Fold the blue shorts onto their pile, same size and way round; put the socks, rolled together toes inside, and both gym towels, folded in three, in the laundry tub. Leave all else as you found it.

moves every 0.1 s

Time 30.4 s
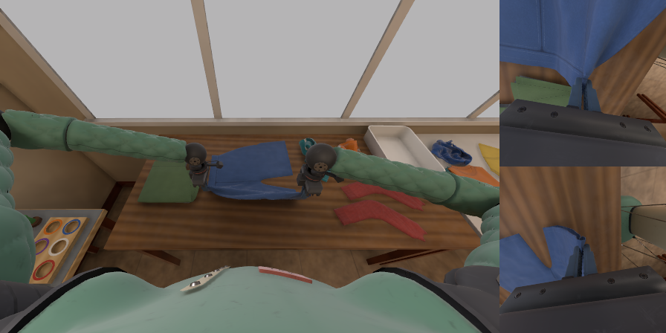C553 R553651331500600493501493400006e671602290 L446672348500599488501488401005e338561323 E500552

R499480525499500500500 L500489513498500500500
R500481525 L500490513498500500500
R500483526499500500500 L499490514498500500500
R500484527499500500500 L499490514
R500485527 L499491514499500500500
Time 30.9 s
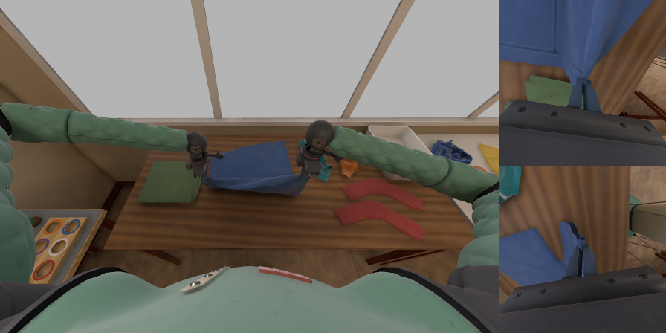C553 R553643345500600491501491400006e668600298 L446667356500599484500484401005e340558324 E500552

R500486527499500499500 L500493514498500500500e508495509
R499488527 L500493514498500500500
R499490529 L499494515498500500500
R500491530499500500500 L499495516498500500500
R500492530 L500496516498500500500
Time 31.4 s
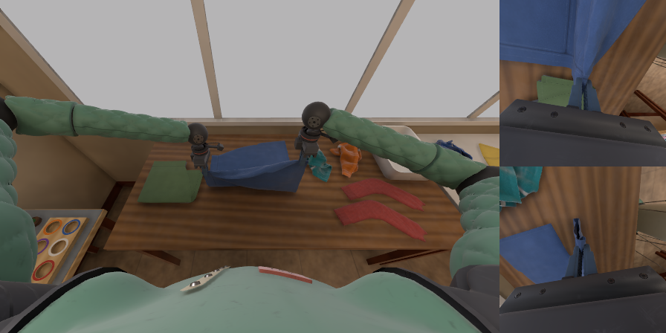C553 R552637360500599488501488401006e663599306 L446665364500598480500480402005e342556326 E500552

R500494530499500500500 L500496516
R500495530 L499496516499500500500
R499496530e487498518 L499497515498500500500
R500497530500500500500 L500498515498500500500
R500499530499500500500 L500499516498500500500
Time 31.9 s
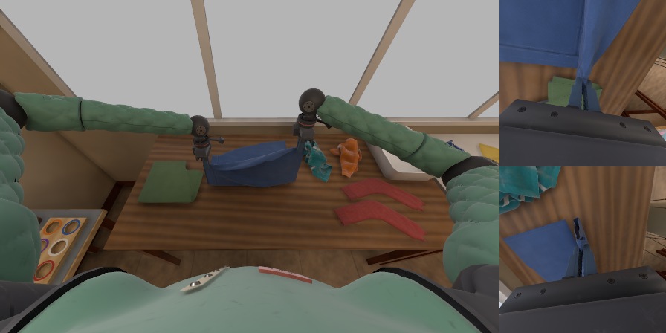C553 R552636377500599487501487401006e657598314 L446664373500597477500477403005e345556329 E500552

R500501530 L500500516e512502511
R500503530499500500500 L499501516498500500500e515502513
R499504530 L499501516
R500504530499500500500 L500502515498500500500
R500505529 L500503515
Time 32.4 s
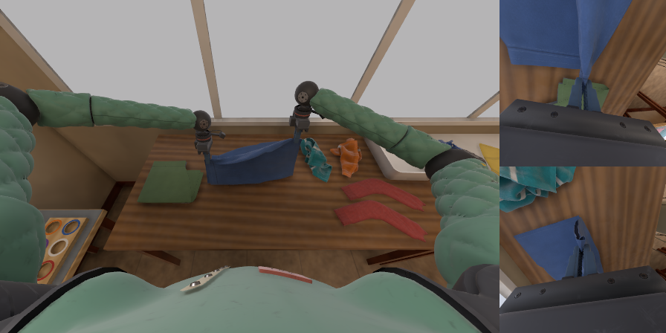C553 R552639393500599484501484401006e650598321 L446666382500596473500473404005e350556333 E500552

R500507529 L499504515498500500500
R499509528500500500500 L499504514
R500511527499500500500 L500505514498500500500
R500512527 L500505514
R500513526499500499500 L500506514498500500500
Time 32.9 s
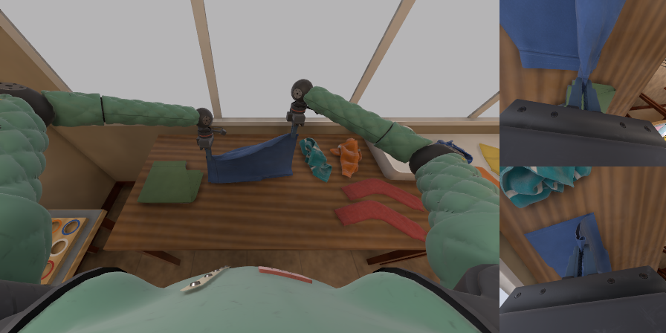C553 R552645408500598482501482402006e642600327 L446669390501595470500470405005e354560336 E500552

R500514526 L500508513e518508513
R500516525 L500509513498500501500
R500516523500500500500 L499508512
R500513518 L500506509499500500500
R500509511500501500500 L500504505
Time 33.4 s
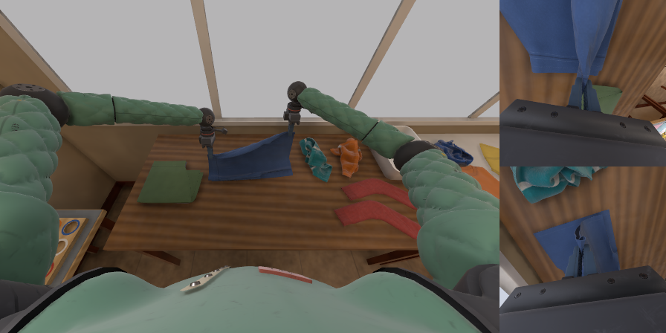C553 R552654420501598480501480402006e633602333 L446674396500594467501467406005e359562340 E500552

R501504504 L500501502
R500500500500500500500
R500498499
hold
L499499499499500500500
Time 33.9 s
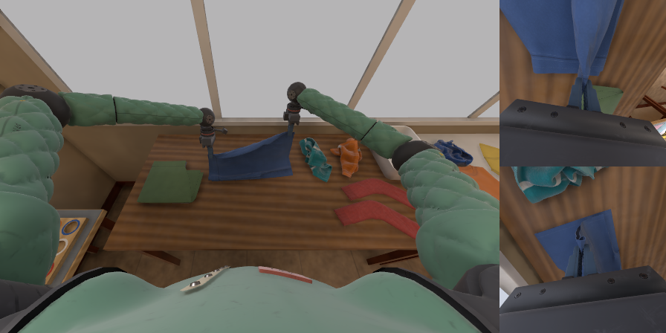C553 R552654421501598480501480402006e633602334 L446674397500594467501467406005e360563340 E500552

hold
R501498499
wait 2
R500498499
L500498499
hold
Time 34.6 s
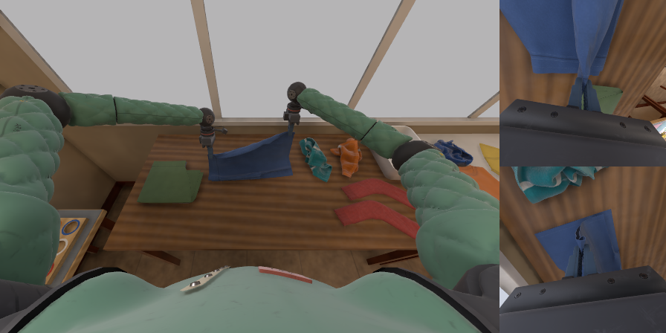C553 R552654421500598480501480402006e633602334 L446674397501594466501466406005e360563340 E500552

hold
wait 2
R500503504 L500501501
R500510509 L499504504
R499517514e480503512 L499507507
R498521516 L499509508
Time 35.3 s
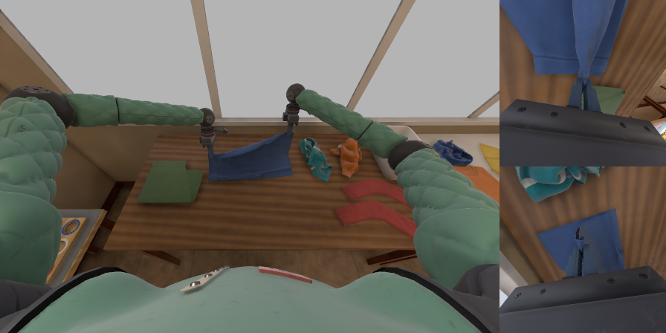C553 R552659425500598480501480402006e629603335 L445676399501594466501466406005e361564341 E500552

R498523517500500500500 L500511509
R498524517 L499511509
R499524516 L499510508500501500500
R499524514 L499511507
R499525513 L500512506
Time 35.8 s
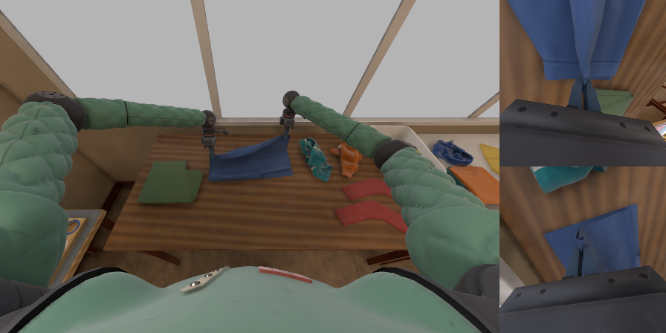C553 R551673434500598479501479402006e620606339 L445683403500594466500466406005e365569343 E500552

R499525513 L500512506e518512509
R499526512 L499512507
R499527512 L500513506
R499527510 L500514505
R498527509 L500514505
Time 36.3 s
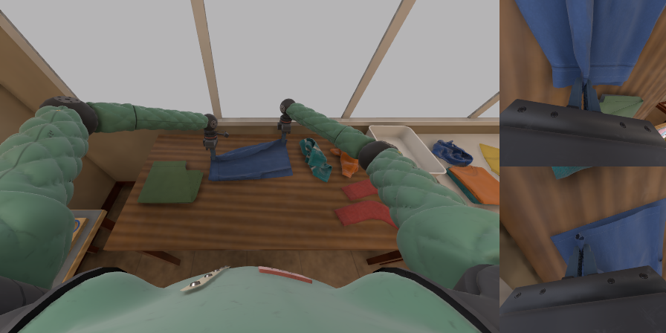C553 R550688441500598479501479402006e610611342 L445691407500594466500466406005e370574345 E500552

R500521506 L499510504
R500514504 L500506501
R501506501 L500502500
hold
hold
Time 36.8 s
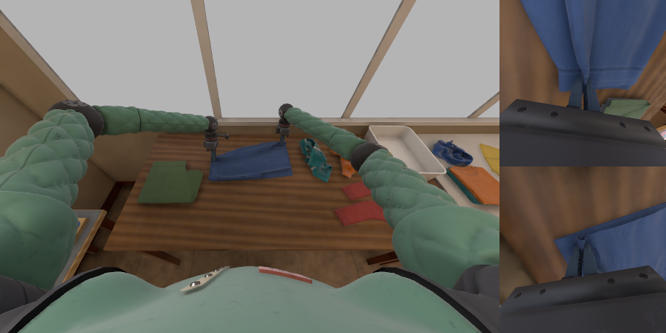C553 R550695443500598480501480402006e606613342 L445694409500594466500466406005e372576345 E500552

hold
hold
hold
hold
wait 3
R500499500501500500508 L500499500501500500508
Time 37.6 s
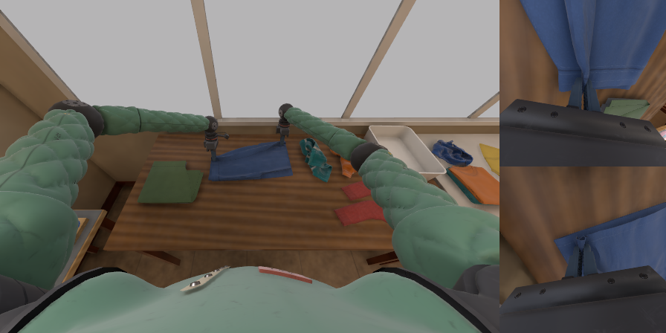C553 R550695444500598480501480402006e606613342 L445694409500594466500466406005e372576345 E500552

R500499501502500500510 L500499501502500500510
R500498502503500500505 L501498502503500500507
R501498502503500500500 L501497502504500500504
R501498503504500500500 L500497503505500500500
R500498503504500500514e491498505 L500498503505500500516
